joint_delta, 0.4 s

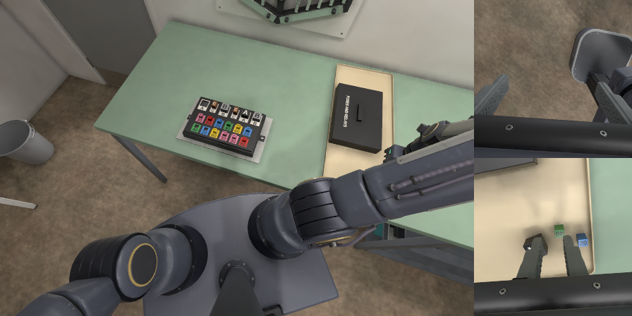R joints 96 24 23 109 -26 33 -19, 142 -571 64, 0 1 -100, -59 -81 -1, 25. L joints -7 -30 -33 106 -34 91 -20, 170 459 357, 0 0 -100, 10 -99 0, 110. Torso joints 574. Base. Head -15 66. Camera 27 -16 745, 39 -10 -91, -26 -97 0

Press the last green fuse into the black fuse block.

R520519512481490503509500 L500500500501499499500500 B500500500
